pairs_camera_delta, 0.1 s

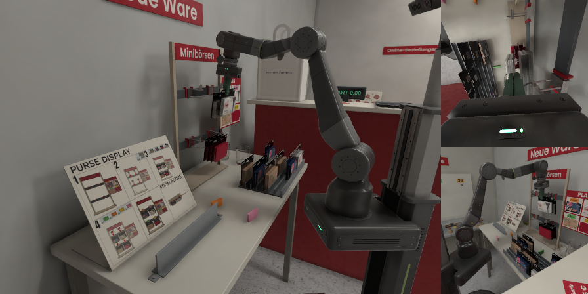R 25 -262 1210, -15 92 36, -86 -29 41, 1. Base. Camera 524, 1 -96 -29

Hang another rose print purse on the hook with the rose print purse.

position x=-5 y=+1 z=-2 rotation rx=+0.2 ry=-0.1 rz=+0.4 grip=-1 | base forward=+0 left=+0 turn_left=+0.0
